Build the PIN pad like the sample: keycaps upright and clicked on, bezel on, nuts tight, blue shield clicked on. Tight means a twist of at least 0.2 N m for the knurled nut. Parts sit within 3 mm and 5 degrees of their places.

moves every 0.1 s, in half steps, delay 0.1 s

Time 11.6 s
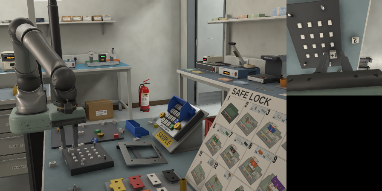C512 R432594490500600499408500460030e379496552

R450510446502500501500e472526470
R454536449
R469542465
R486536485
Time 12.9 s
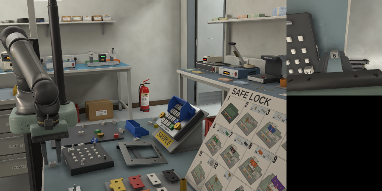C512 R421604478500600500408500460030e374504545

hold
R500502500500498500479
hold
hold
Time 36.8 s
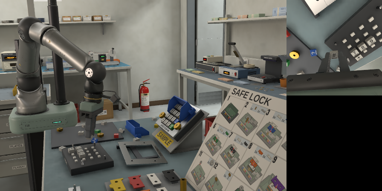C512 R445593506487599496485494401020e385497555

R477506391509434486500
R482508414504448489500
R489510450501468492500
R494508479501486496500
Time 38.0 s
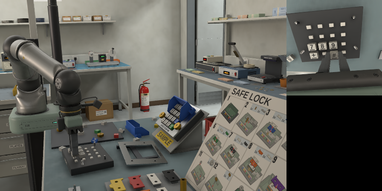C512 R439596479500600500540500408020e377513540

R500514500
R502516501
R502518501
R502522501
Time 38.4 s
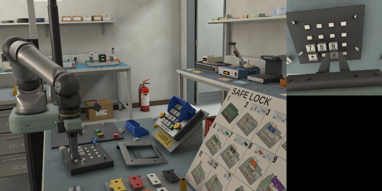C512 R439598479501600500540500408020e377514540

R502524501
hold
hold
R502516501e496508494
R502508501e495506496
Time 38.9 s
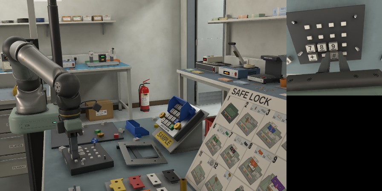C512 R439598479501600500540500408020e377514540

R502504501
R502502501500500500515
R502500501500500500506
hold
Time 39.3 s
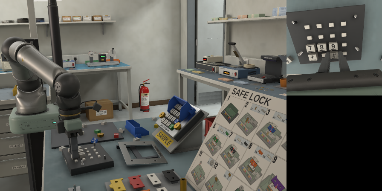C512 R439598479501600500540500408022e376514539

hold
R499498502
R501484504
R502468513500498500500
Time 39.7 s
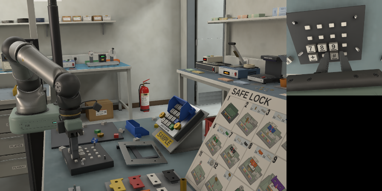C512 R439598479501600500540500408026e376514540

R504454539500494500504
R505448567500488500500
R509460594500484500500
R511480613500482500497
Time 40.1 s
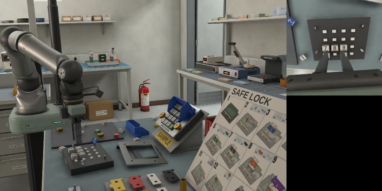C512 R440588490501600500546499411030e374505544

R513492622499482502500
R512498624501480503500e489450541
R512500624502480501500
R511500621502480501500
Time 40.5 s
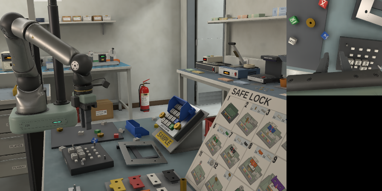C512 R443586517500600500559500419027e371491555

R514500625502480501500
R514500623500480500500
R513500622500480500500
R513502622502482501500
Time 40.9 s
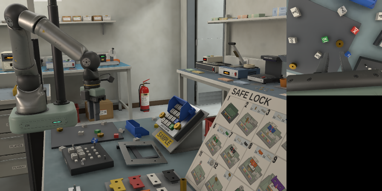C512 R446586545500600499570499429027e371482565

R513514622502482501500
R511528619500480500500e526494523
R510544604500482500500
R507550580502488501500
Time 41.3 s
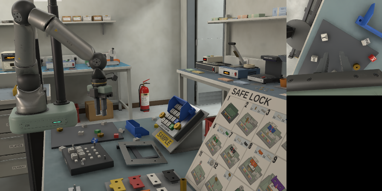C512 R449591571500600499580499440027e376478573

R505544548502492501500
R502532520
R500518506
hold
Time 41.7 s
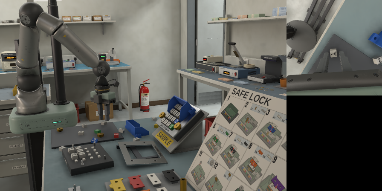C512 R450600580500600500583500444027e383480573

hold
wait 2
R498506499
R496514499
R498512499
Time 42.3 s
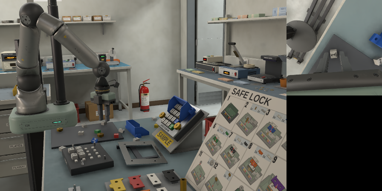C512 R450600580500600500583500444027e384481572

R500506500
R500504500
R500502500500500500481
hold
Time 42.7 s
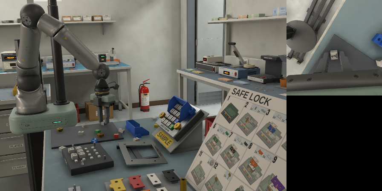C512 R450602580500600500583500444027e385482572

hold
hold
R501498498
R499486496500502500500
R500472487500508500500
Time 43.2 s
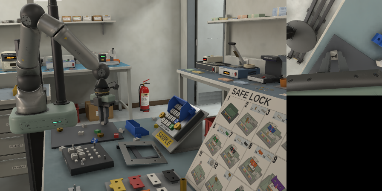C512 R450602580500600500582500443017e385481572

R501460465500528500500
R502458437500548500500
R502472412500566500500
R503488396500580500500
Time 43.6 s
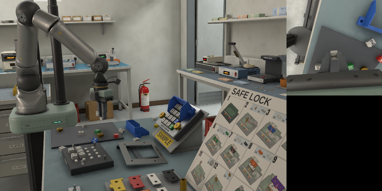C512 R450593570500600500564500423017e380478574

R503498387500586500500
R504500386500586500500
R501500387500584500500
R501500387498584499500
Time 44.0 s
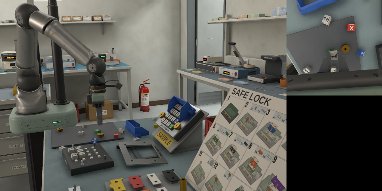C512 R450593545500600501504501400017e380481570

R503500387498586499500
R506500386500586500500e520536464
R504500386500586500500e521542463
R501502389497584501500e524544466
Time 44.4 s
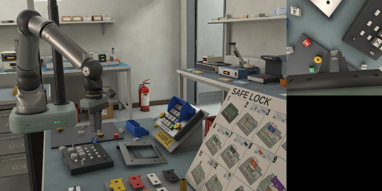C512 R451593519500600501442501419017e384488563

R501504408497572501500
R501508427498556499500
R502510456498534499500
R502508480500514500500
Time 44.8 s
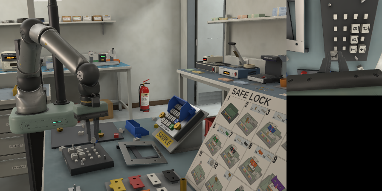C512 R451594501500600500410500457017e389497556

R502504494500504500500
hold
hold
hold
R498508499498500499500
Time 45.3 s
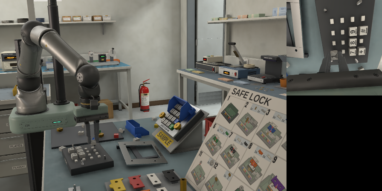C512 R451595499500600500408500460017e390499555

R496516501497500497500
R497516501
R500514500
R500514500
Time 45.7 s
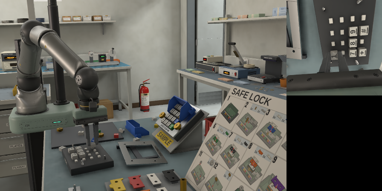C512 R450597499501600499408500460017e390499555

R500514500
R500518500
R500522500
R501522498
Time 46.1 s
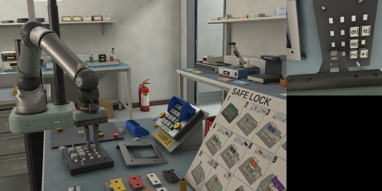C512 R450599499501600499408500460017e390500554

hold
hold
R500514500
R500508500
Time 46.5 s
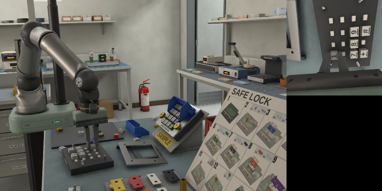C512 R450599499501600498408500460017e390500554

R500502500
R500500500500500500515
R500500500500500500506
hold
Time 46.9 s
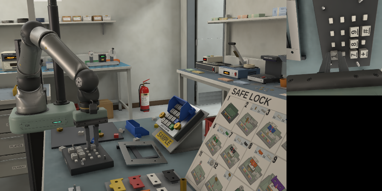C512 R450599499501600498408500460025e390499555

hold
R500496500
R501488503499498502500
R504476512499496502504
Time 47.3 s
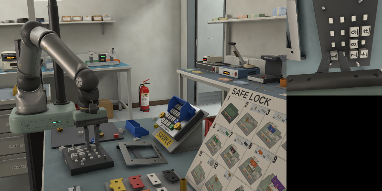C512 R450598499501600499408500460023e390499555

R515470539497484501500
R523470564493472502500
R535480592490462505500
R542492609489454509500
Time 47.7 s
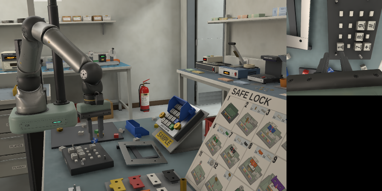C512 R453593507500600496414498449027e390494560

R545498614489450509500
R544500616489450509500
R544504616490450511500
R543510613491452514500
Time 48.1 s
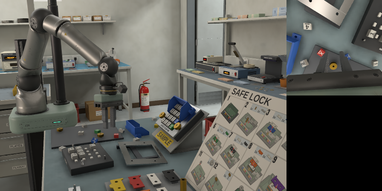C512 R463592532497599486438487422027e395486573

R536522594492460512500
R529532573493468508500
R516532541496480505500
R505524516e512512496
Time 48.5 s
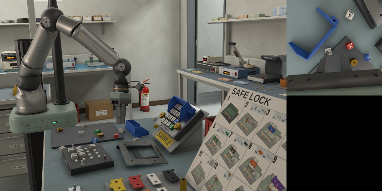C512 R472596553494597478467478408027e403486581

R501512503500498500500
hold
hold
hold
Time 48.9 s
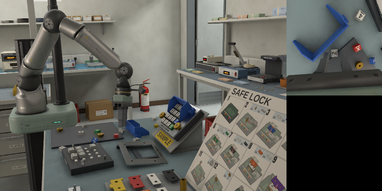C512 R473599555494597477471477407027e405488581

hold
hold
R499512497
R496520494
R496518494
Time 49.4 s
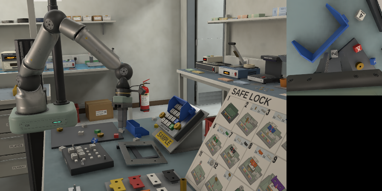C512 R472601554494597478471477407027e405488580

R499508497
hold
R500502500500500500481
hold
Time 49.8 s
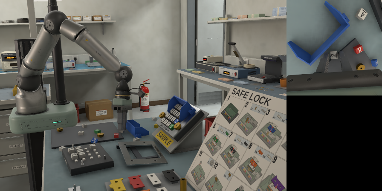C512 R472603554494597478471477407027e406489580

hold
hold
R500498500
R500486500
R498470493501504498500
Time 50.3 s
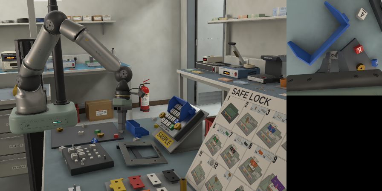C512 R472602554494597478471477407017e406489580

R490458465498516493500
R480456432496526488500
R471468402495536482500
R465484383495544477500
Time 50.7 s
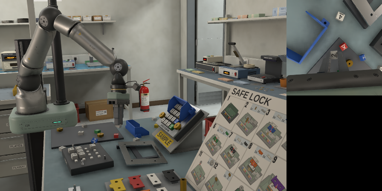C512 R469594544497597476456477413017e401485580

R463496374495546475500
R463500374496546473500
R463500374496548473500
R465500377498546474500
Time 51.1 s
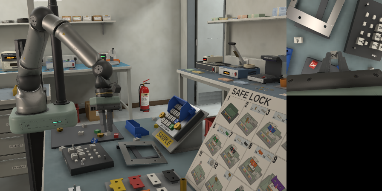C512 R460593516506596473425487436017e394485573

R470504393499538479500
R476508414499530483500
R487508449499518489500
R495508477499508496500
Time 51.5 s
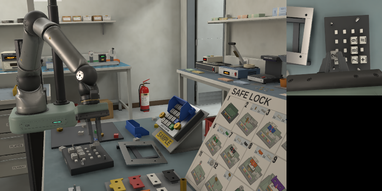C512 R454594495513594469409499458017e390489565

R498504493499502497500
R501502498
hold
hold
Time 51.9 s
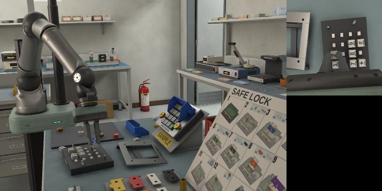C512 R454594493514594469408500460017e390491563

R497506501498500499500
R497512501497500497500
R498514499
R498514499
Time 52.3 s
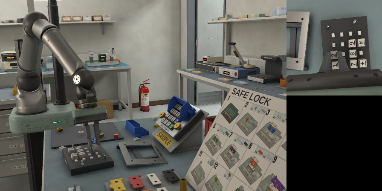C512 R453596493515593467408501460017e390490563

R500514500
R500516500
R501516498
R502520494
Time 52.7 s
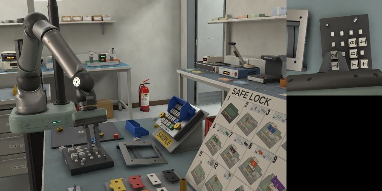C512 R453598493515593467408501460017e390491563

hold
hold
R501514496
R501508498
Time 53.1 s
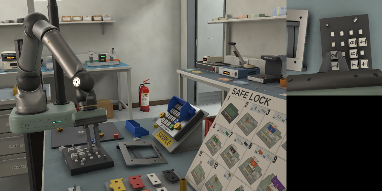C512 R453598493515593467408501460017e391491563

R501504498e494502494
R501500498500500500514
R501500498500500500506
hold
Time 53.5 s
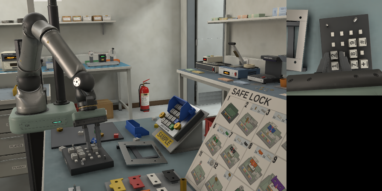C512 R453598493515593468408501460031e389491562

hold
R499498502
R498490506500498500500
R497482510503496503504
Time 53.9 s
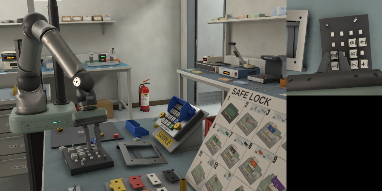C512 R453598493515593468408501460023e390491562

R496478518510490508500
R496480526517482512500
R494486532524474516500
R494496536530468518500
